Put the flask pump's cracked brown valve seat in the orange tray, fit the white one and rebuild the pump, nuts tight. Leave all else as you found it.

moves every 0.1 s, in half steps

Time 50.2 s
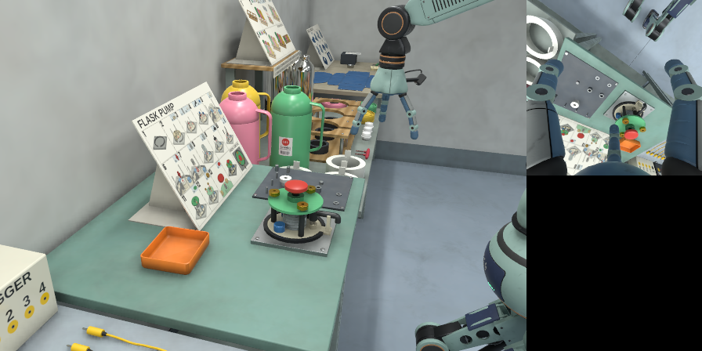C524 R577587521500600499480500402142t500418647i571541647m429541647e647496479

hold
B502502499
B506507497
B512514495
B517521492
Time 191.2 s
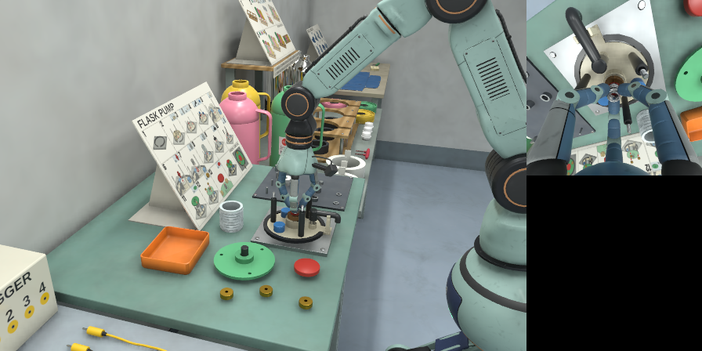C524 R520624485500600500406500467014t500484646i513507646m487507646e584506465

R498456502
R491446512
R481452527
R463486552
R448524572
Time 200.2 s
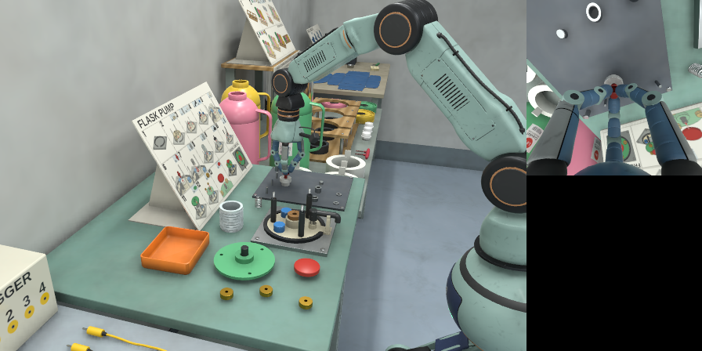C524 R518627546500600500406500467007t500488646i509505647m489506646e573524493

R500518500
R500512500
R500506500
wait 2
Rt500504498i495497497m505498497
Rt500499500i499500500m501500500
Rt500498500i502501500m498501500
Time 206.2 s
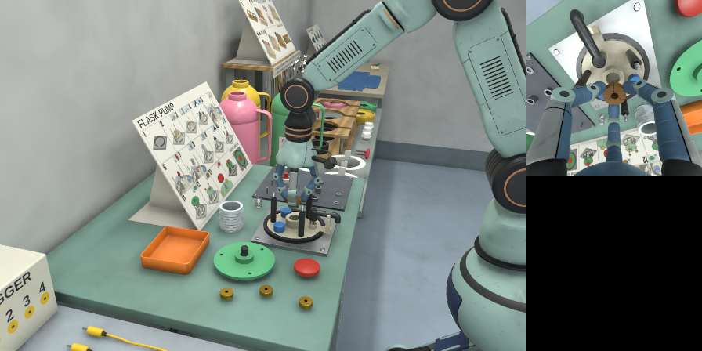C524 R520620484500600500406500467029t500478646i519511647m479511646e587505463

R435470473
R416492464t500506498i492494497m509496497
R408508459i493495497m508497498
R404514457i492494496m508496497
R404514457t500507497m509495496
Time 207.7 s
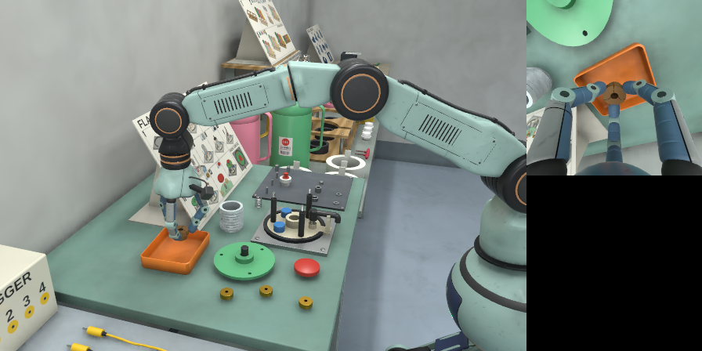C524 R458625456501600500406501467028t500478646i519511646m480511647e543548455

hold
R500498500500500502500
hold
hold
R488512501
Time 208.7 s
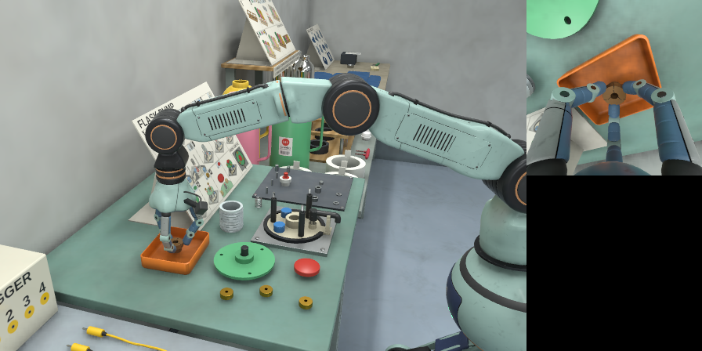C524 R454634457500600500406500467028t500478646i519511646m480511647e539555455

R500514500
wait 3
Rt500504498i495497498m505497498
Rt500501500i499500500m501500500
Rt500498500i502501500m498501500
Rt500496500i504502500m497502500
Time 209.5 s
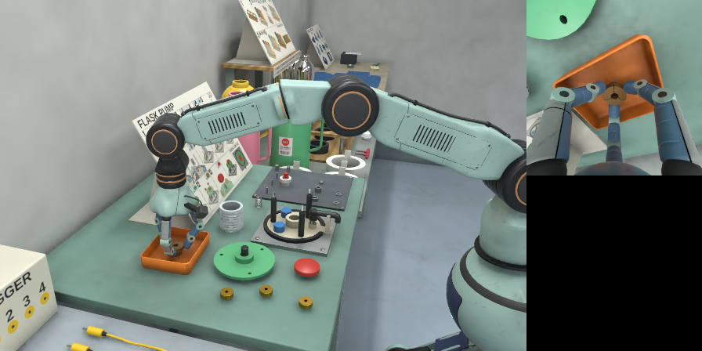C524 R454635457500600500406500467031t500478647i520512647m478512647e539555455

Rt500492500i506503500m494503500
Rm495503500
Rt500496500m498502500
hold
R500490500
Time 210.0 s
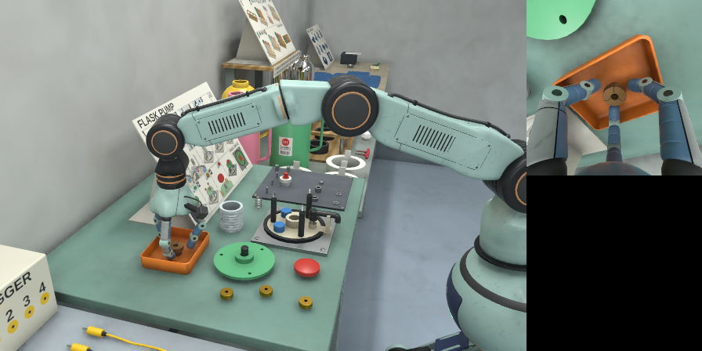C524 R454635457500600500406500467044t500470646i526515647m474515647e539556455

R500470500
R500450502
R504438506
R513440521i501500500
R530452542
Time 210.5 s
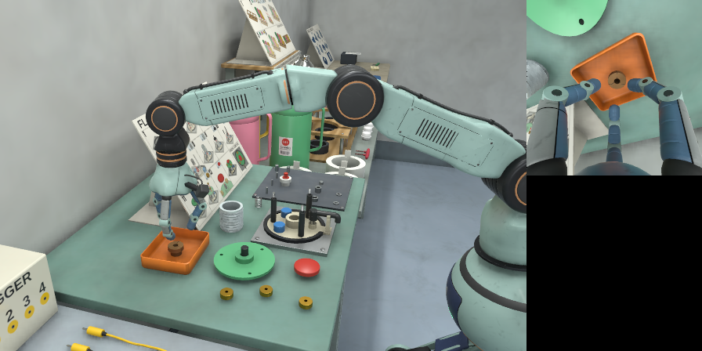C524 R455624458500600500406500467044t500470646i526515647m474516647e542550456

R545470560
R554488573
R558498581
R560502583
R562502583
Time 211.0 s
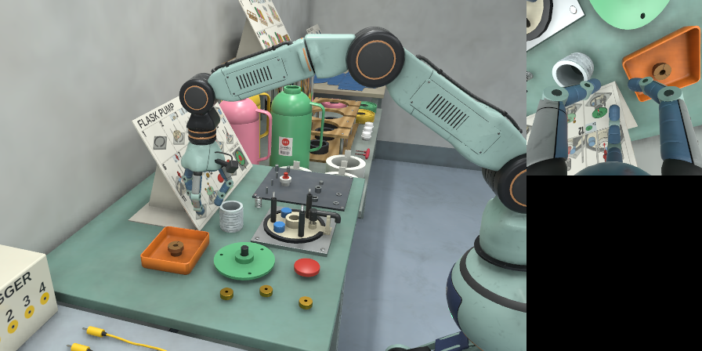C524 R469619479499600500406499467045t500470646i527515647m474516647e553533465

R560500583
R560500581
R560502581
R560502583
R560500583
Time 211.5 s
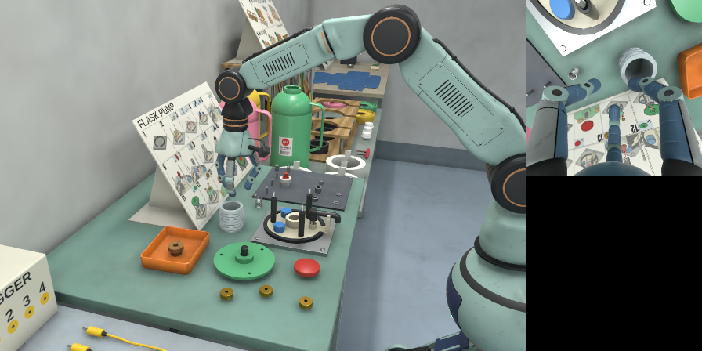C524 R486620502499600500406499467045t500470646i527515647m474516647e562525474

R560500583
R560500581
R560502583
R558502581
R560502581
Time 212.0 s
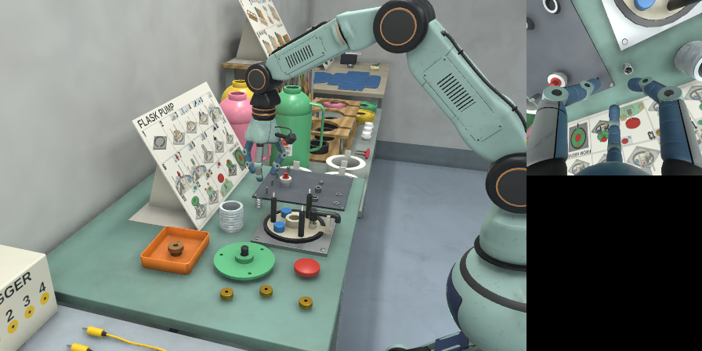C524 R502620524499600500406499467045t500470646i527515647m474516647e569521482

R560500581
R558502581
R556506577
R543516558
R522528531
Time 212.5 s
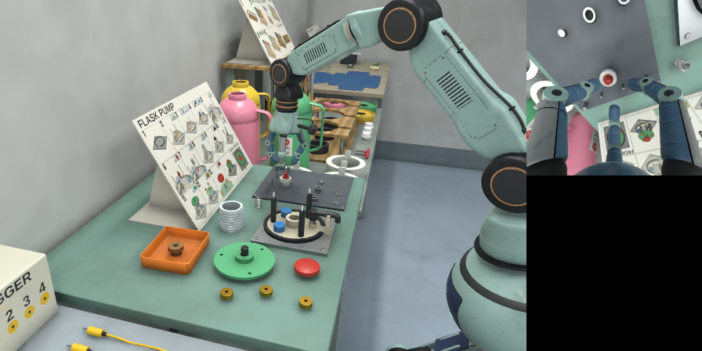C524 R516621544499600499406499467045t500470646i527515647m474516647e574522491

R507528510
hold
hold
hold
hold
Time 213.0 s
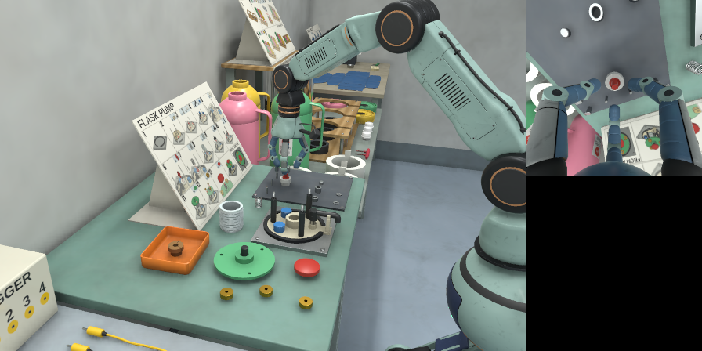C524 R518625546500600500406499467045t500470646i527515647m474516647e574523492

R498512500
R500524500
R500530498
R500530498
R500530500
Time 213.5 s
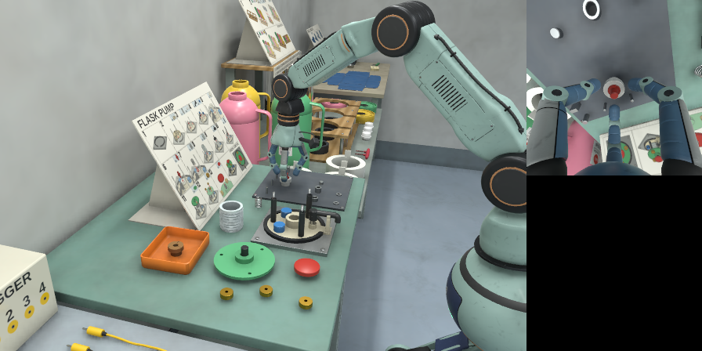C524 R518631546500600500406500467045t500470646i527515647m474516647e572525493

R500526500
R500514500
R500504500
hold
R500500500500500498500t500505500i494497500m505496500
Rt500503500i498499499m502498499
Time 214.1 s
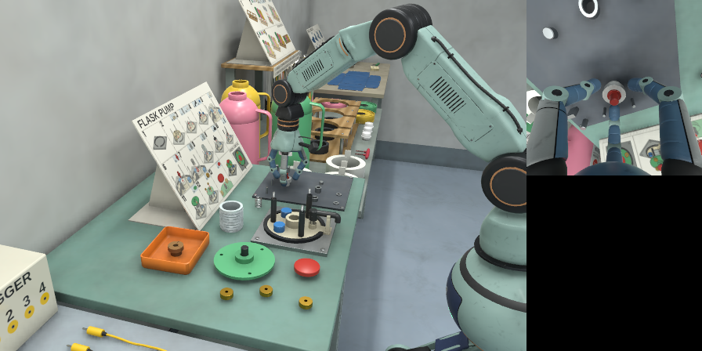C524 R518634546500600500406500467044t500470646i526515647m474515647e571527494

Rt500504499i493496498m506496498
Rt500504500i496497500m505498500
Ri497498501m503499501
Rt500503501i497499501m503499501
Rt500501500i498499499m502499499
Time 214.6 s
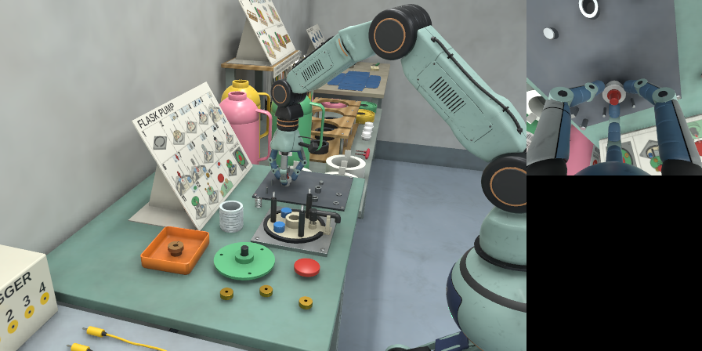C524 R518634546500600500406500467031t500476647i521512647m480512647e571527494

Rt500504498i493496497m506496497
Rt500507496i490494494m510494494
Ri490494495m510494495
Rt500507497
Ri491496496m508495496
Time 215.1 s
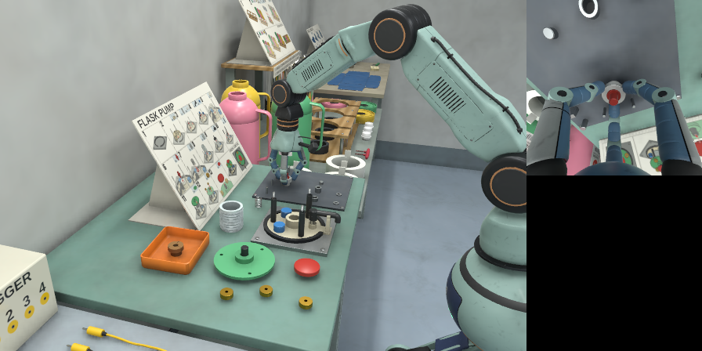C524 R518634546500600500406500467028t500477646i519510646m481511645e571527494

hold
hold
R500480500
R500460496
R501446478
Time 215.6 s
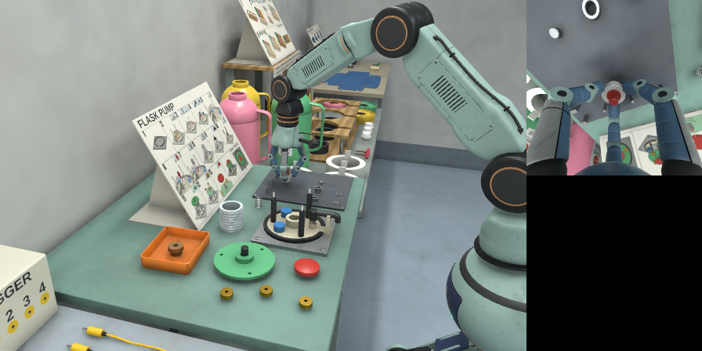C524 R518630546500600500406500467028t500477646i519511646m481511645e572525493

R502444458
R503458432
R502472410
R503480398
R503482396
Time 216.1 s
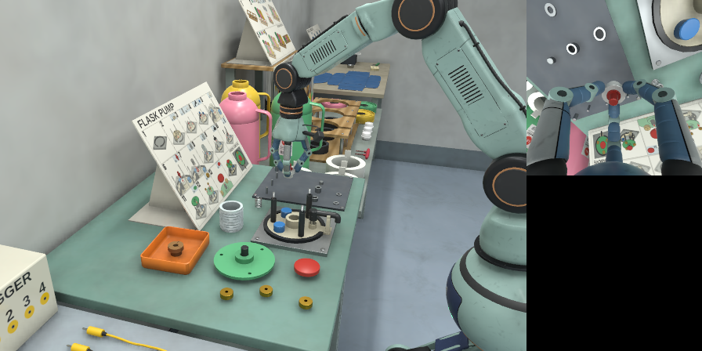C524 R519620526500600501406500467028t500477646i519511646m481511645e578514480

R503482398498500500500
R503482400
R503484398
R503484398
R503486400
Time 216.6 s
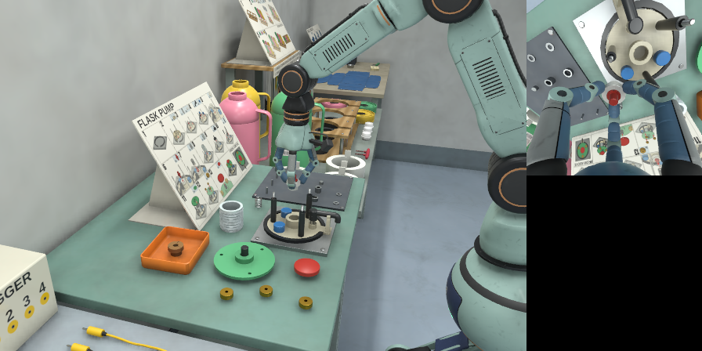C524 R520615498500600501406500467028t500477646i519511646m481511645e586506467

R502494412
R501520442
R499546476
R498554494
R500546498
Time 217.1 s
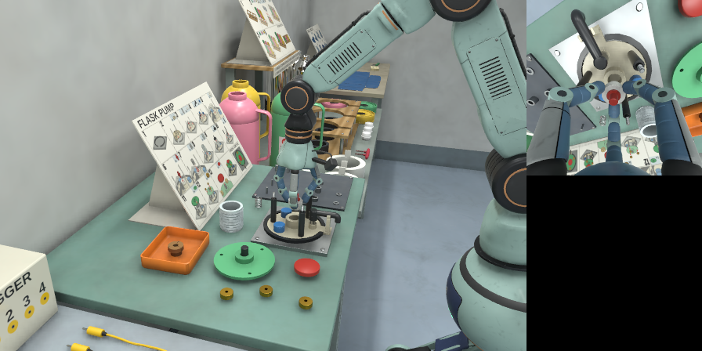C524 R520622485501600500406501467028t500477646i519511646m481511645e585506464

R502526500t500506498i493496497m507496497
R500508500t500504499i494497498m505497499
hold
Rm505497498
hold
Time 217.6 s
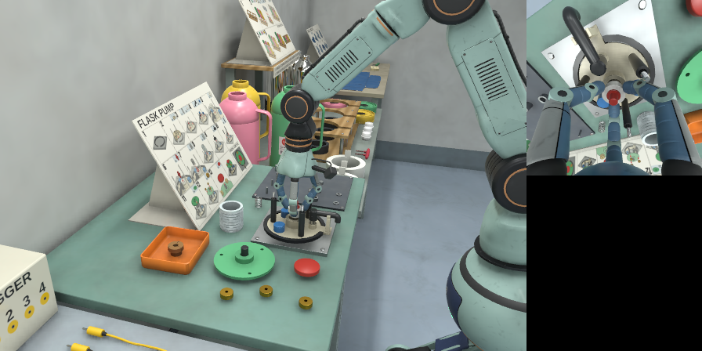C524 R520626485500600500406500467029t500476646i519511646m481511646e583507465

R498504502
R498508502
R498514500
R500518500
R500516500500500502500
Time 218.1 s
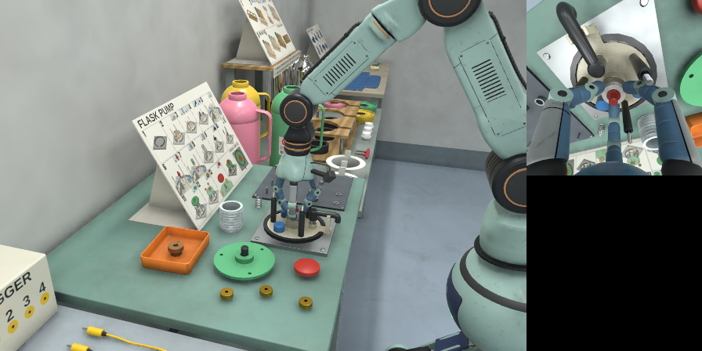C524 R520628485501600500406501467029t500476646i519511646m481511646e581508465

R500512500
R500506500
hold
hold
Ri495498498m504497498
Rt500501499i498499499m501499499
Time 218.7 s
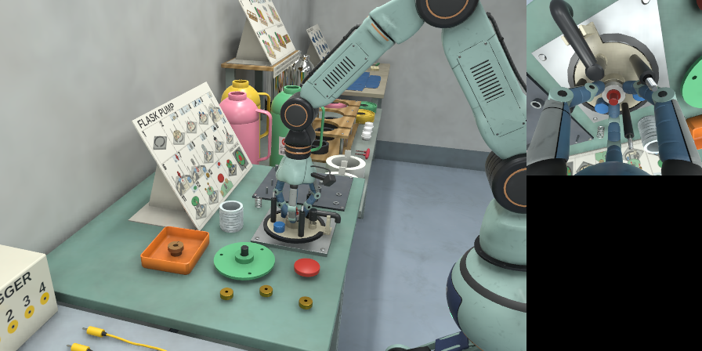C524 R520630485500600500406500467029t500476646i519511646m481511646e581508466

Rt500499500i501501500m499501500
Rt500497500i503502500m497502500
Rt500495500i504503500m496503500
Rt500494500i505503500m495503500
Rt500496500
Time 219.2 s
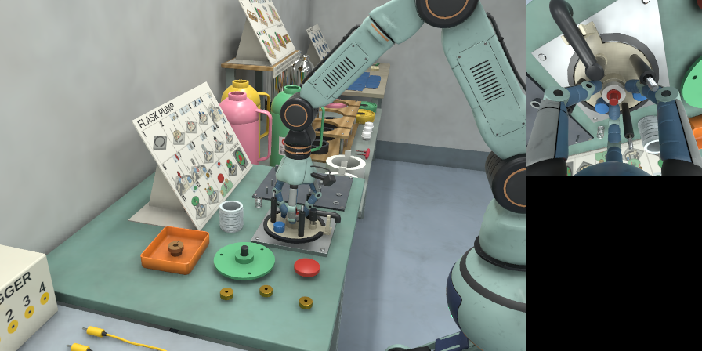C524 R520630485500600500406500467039t500471646i524513646m476514646e581508466

hold
R500496500
R500480500
R500462500
R500444500
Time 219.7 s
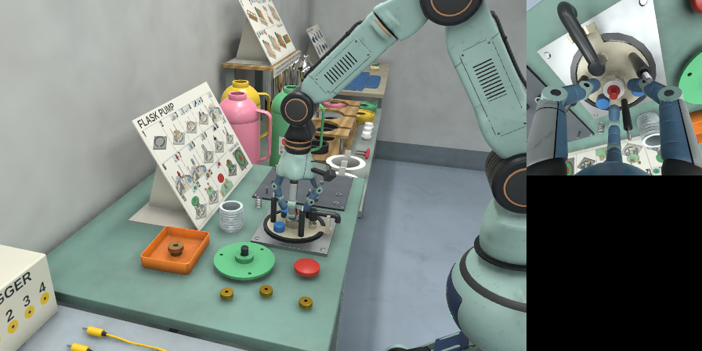C524 R520626485499600500406499467044t500469646i526515646m474515646e583507465

R500434500
R498432504
R491438514t500504500i496498500m503498500
R474460535
R459484556t500504500m503498500
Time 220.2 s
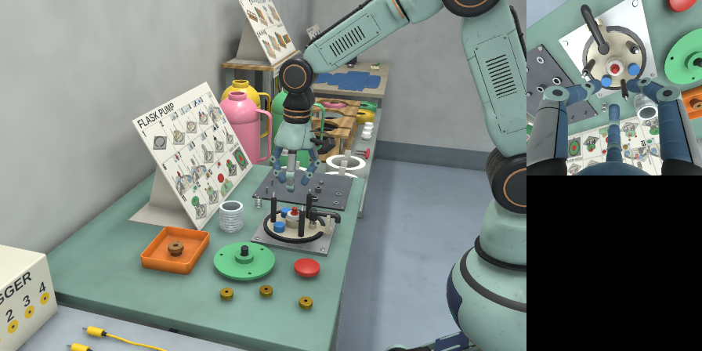C524 R518610487499600500406499467040t500471646i524514646m475514646e589504464

R448506570t500504500i497498500m503498500
R446520577t500501500i500500501m501500500
R446524577t500502499i496498499m504498499
R446526575t500502500i498499500m502499500
R453532564i496498498m503498499
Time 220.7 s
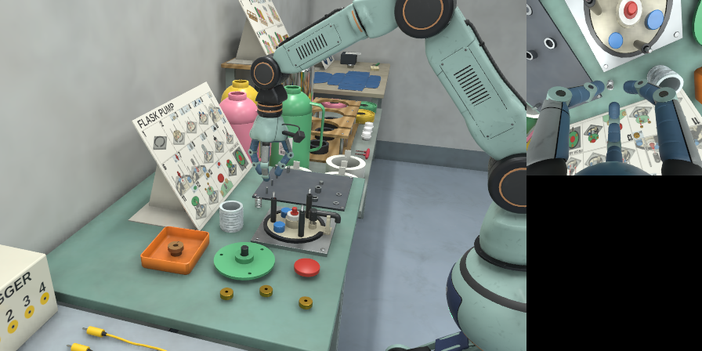C524 R503614508500600499406500467031t500476646i520511646m480512646e574515474

R466538546t500505499i493496497m506497498
R481548525502500500500t500499500i499499500m501500500
R494556510t500503499i496498499m504498499
R500554500t500498501i504502502m497502502
R500542498i504502502
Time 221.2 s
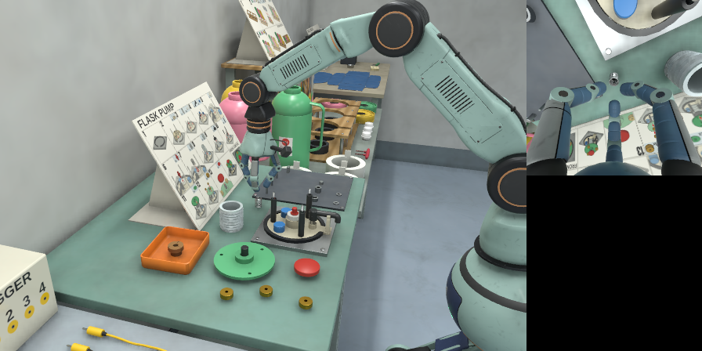C524 R498627515501600500406500467023t500479645i516509645m483510645e566523480

R500524500
hold
Rm499500500
hold
R500496498
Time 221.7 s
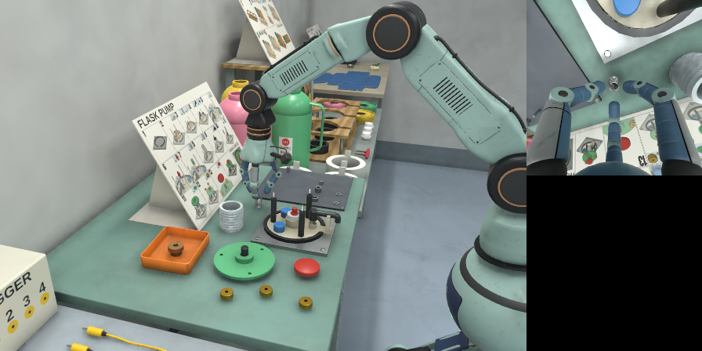C524 R498630515500600500406500467030t500477646i520511647m480512646e565524480

R504482498500504500500
R514466495500514500500
R537470484500540500500
R559486473500564500500
R570502467500576500500
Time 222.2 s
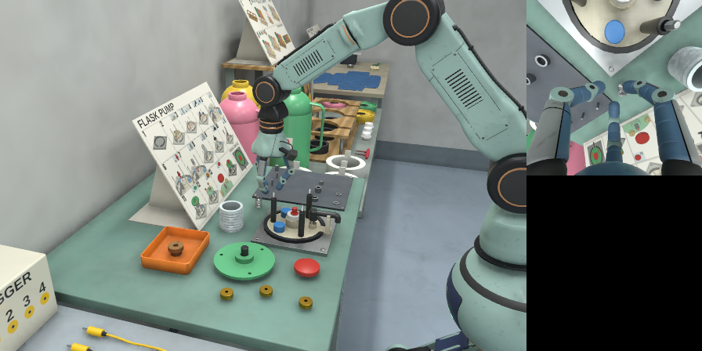C524 R506625511500600500400500494030t500477646i520511647m480511646e571517477

R568514469498574500500
R547524478498552500500
R527530489500528500500
R508520496500510500500
hold
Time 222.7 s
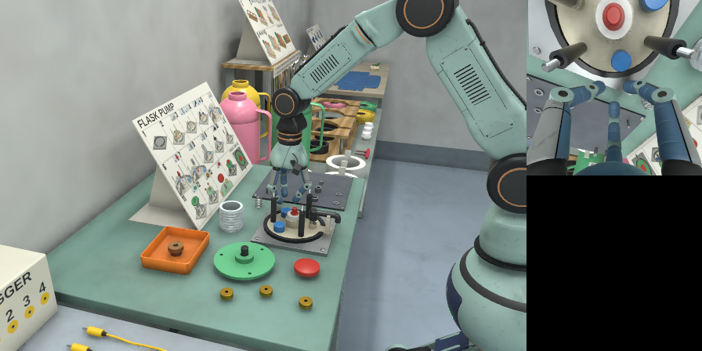C524 R516630507499600500406500535030t500477646i520511647m480511646e576513474

hold
hold
R500478500
R494460504500494500500
R471462515500468500500
R447478525500440498500
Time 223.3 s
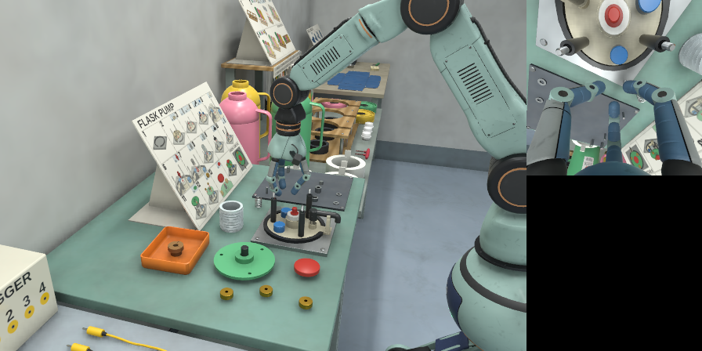C524 R514624508499600500403499525030t500477646i520511647m480511646e577512474

R428504532500422498500
R426524534500418500500
R447534525500440500500
R471534513502468502500
R488522503502488502500
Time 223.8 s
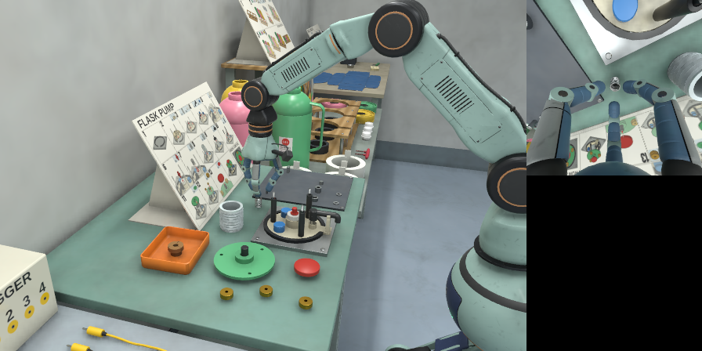C524 R499628515501600499405501470030t500477646i520511647m480511646e566524480

hold
R500500500500500500500
hold
hold
R500514500
R500526502
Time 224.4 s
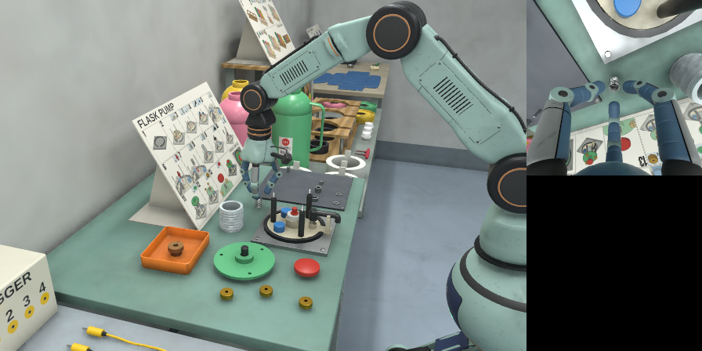C524 R498631515500600500406500467030t500477646i520511647m480511646e565525480

R500532502
R500528500
R500516500
R500504500
hold
R500500500t500504500i495498500m504498500
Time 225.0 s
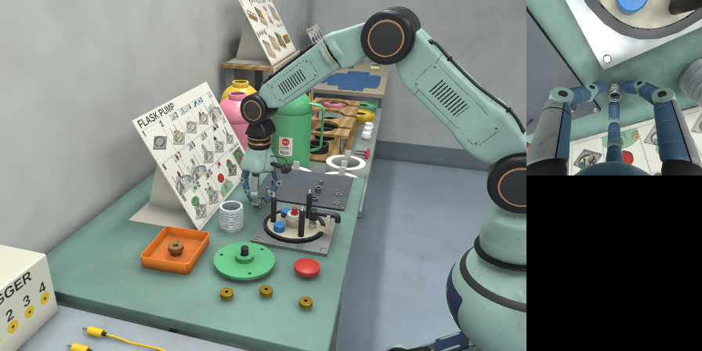C524 R498636515500600500406500467030t500477646i520511647m480511646e563527481

hold
Rt500504500i495497500m504498500
Rt500504500i495497500m504498500
Rt500504500i495497500m504498500
Rt500504500i495497500m504498500
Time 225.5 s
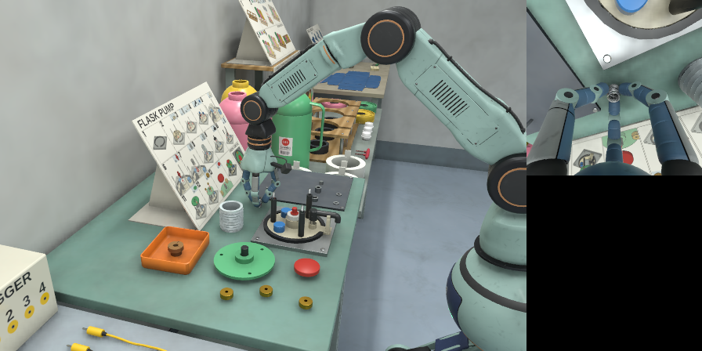C524 R498636515500600500406500467017t500483646i513508647m485509647e563527481

Rt500500501i499499499m502499500
Rt500503499i495497497m504497498
Rt500506496i491495494m508495495
Rt500508495i490494494m510494494
Rt500507496m509495495
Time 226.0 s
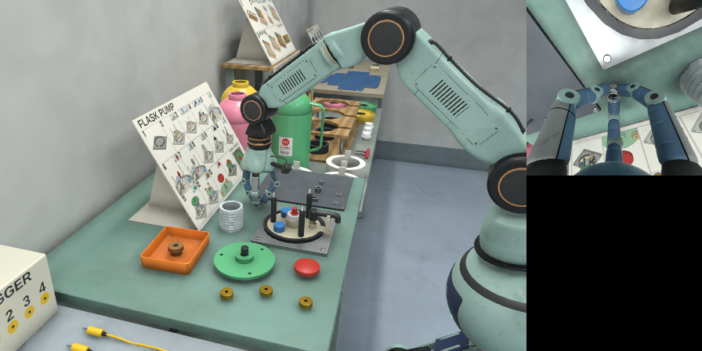C524 R498636515500600500406500467014t500484646i512507646m486507646e563527481

Rt500507497
hold
Ri491495496
hold
R500498500
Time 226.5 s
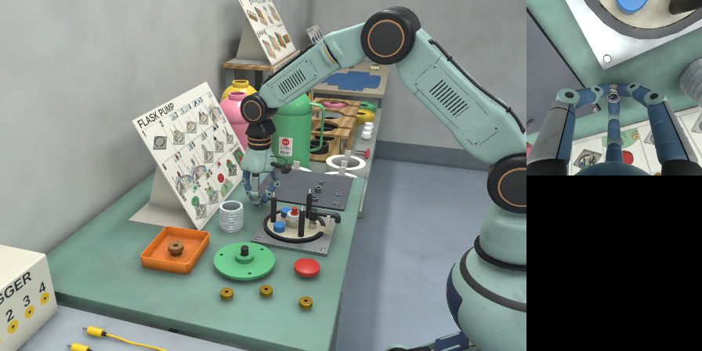C524 R498636515500600500406500467013t500484646i512507646m487507646e563527481

R500482500
R500464500
R504448494
R511440487
R524444469
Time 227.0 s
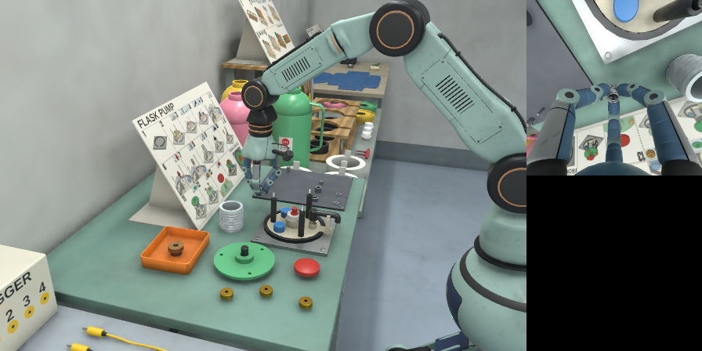C524 R499628514500600500406500467013t500484646i512507647m487507646e567522479

R535454450
R545464432
R552474426
R554478425
R554480427
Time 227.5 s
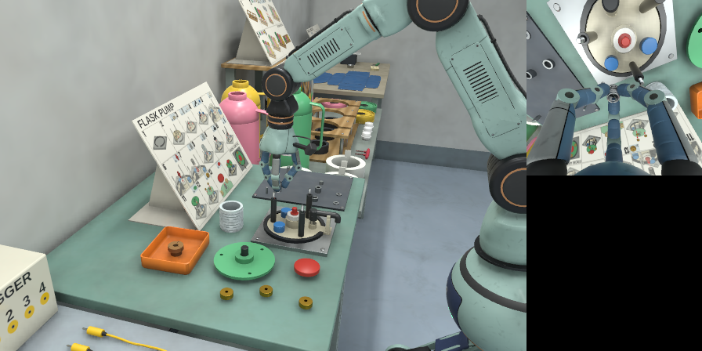C524 R512617496500600500406500467013t500484646i512507647m487507646e581509468

R549488432
R539500444
R522518467
R506530490
R500522500
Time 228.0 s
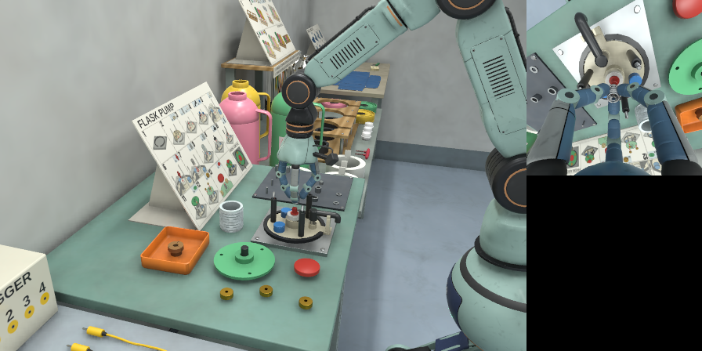C524 R520619485500600500406500467013t500484646i511507647m487507646e587505464

Ri492494495m509496495
R502500500
hold
R500502500
R500506498
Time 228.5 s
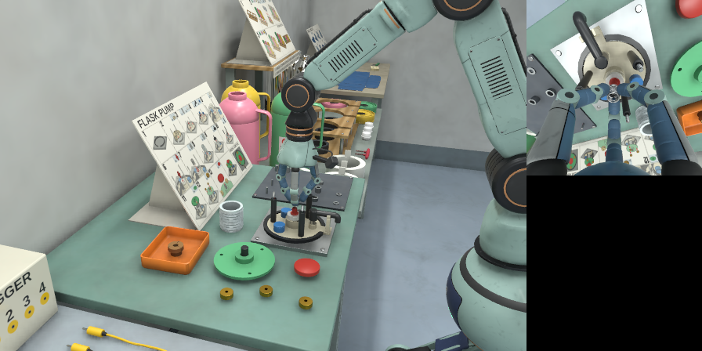C524 R520620485500600500406500467013t500484646i512506646m487507646e586505464

R500510498
R500516498
R500520500
R498518500
R498512500500500502500
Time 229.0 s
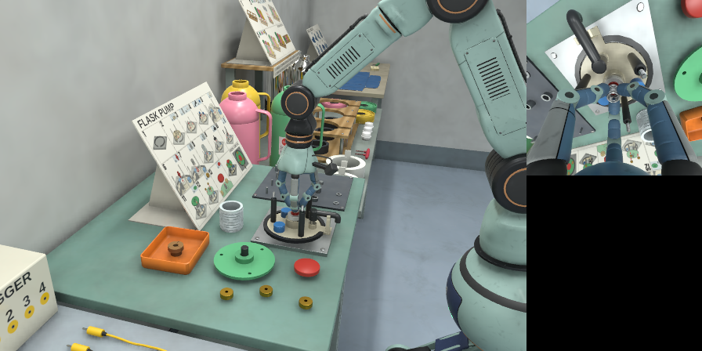C524 R520624484500600500406500467013t500484646i512506646m487507646e584506464

R500506500
hold
hold
hold
Rt500504499i495497498m504498499
Rt500499500i499500500m501500500
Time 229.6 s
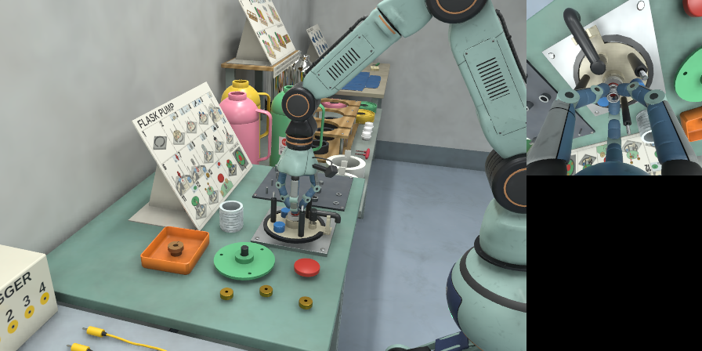C524 R520625484500600500406500467013t500484646i512506646m487508646e584506465

Rt500498500i502501500m498501500
Rt500496500i504502500m497502500
Rt500494500i508504500m495503500
Ri507504500m495503500
Rt500498500i504503500
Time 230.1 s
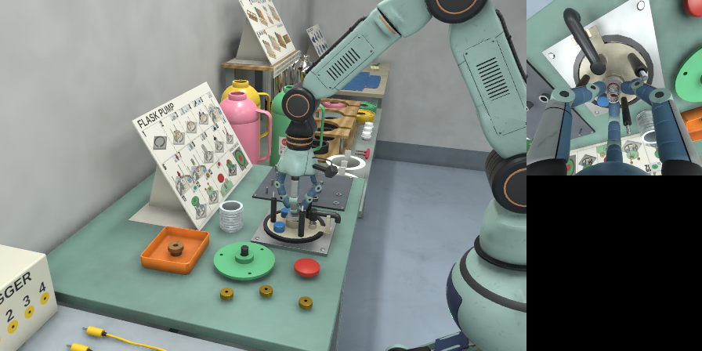C524 R520625484500600500406500467027t500478646i519510647m482511646e584506465

hold
R500488500
R500468500
R498448500
R496434500t500499500
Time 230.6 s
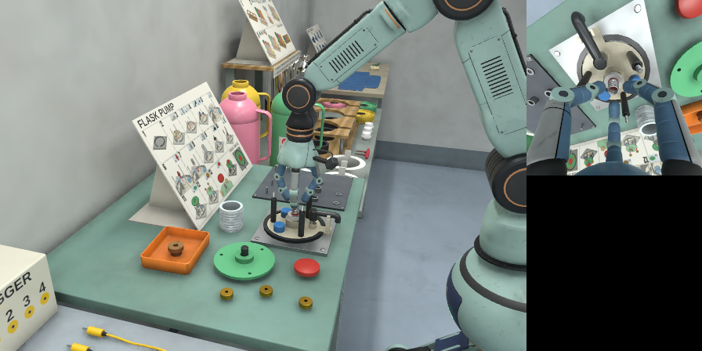C524 R520618484499600500406499467029t500478646i520511647m480512646e588504463

R480440503t500487500i511506500m489506500
R452454506t500481500i517510500m484509500
R423480508
R405504509
R397518511i503502500
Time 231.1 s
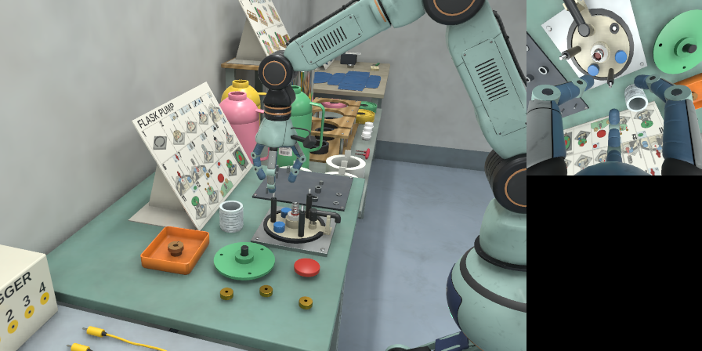C524 R505609486500600500406500467065t500459646i536520647m465520646e580508465

R395522511
R407526509
R425534508
R450540506
R478544503
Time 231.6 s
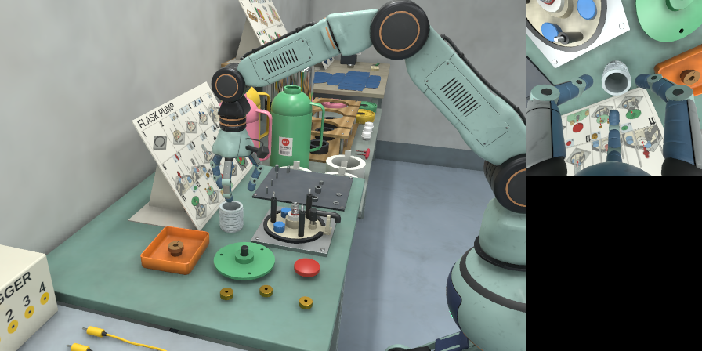C524 R483617488501600500406500467067t500459646i536521647m464521646e562523468

R496534502
R502516500
hold
hold
hold
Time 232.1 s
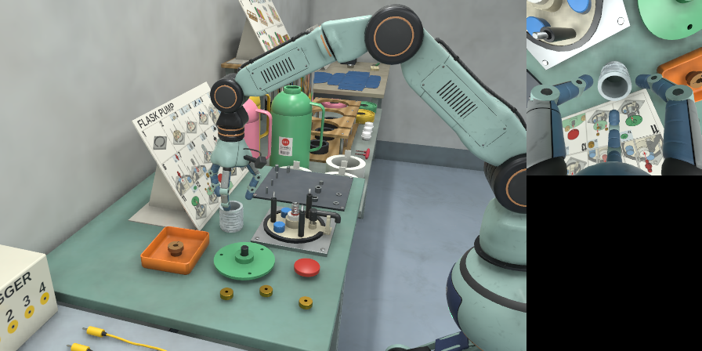C524 R483621488500600500406500467067t500459646i536521647m464521646e560525469

R498512500
R498526500
R498532500
R500528500
R500516500
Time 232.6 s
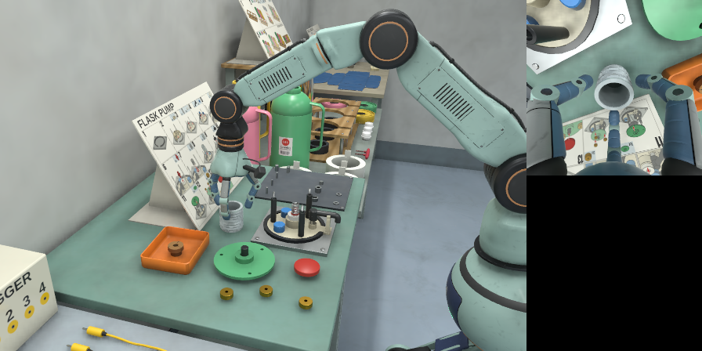C524 R482628488500600500406500467067t500458646i536521647m464521646e558527469

hold
hold
Rt500511501i489494500m510494501
hold
Rt500501500i498499500m501499500
Rt500504498i494496498m506497498
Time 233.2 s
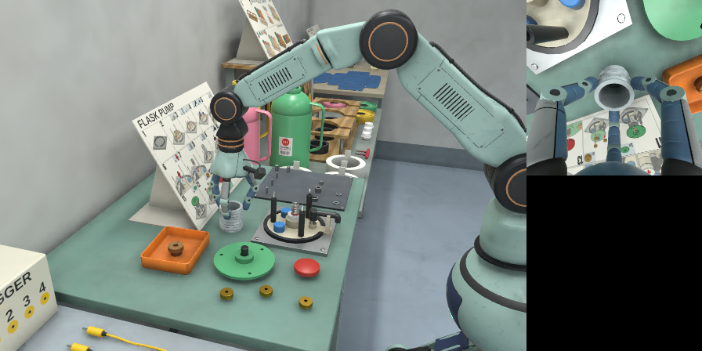C524 R482628488500600500406500467055t500464647i531518647m469518647e558527469

R500502500t500509497i488493496m512494496
Rt500512497i485491495m515492495
Rt500511497m514492495
Ri486492495
hold
hold
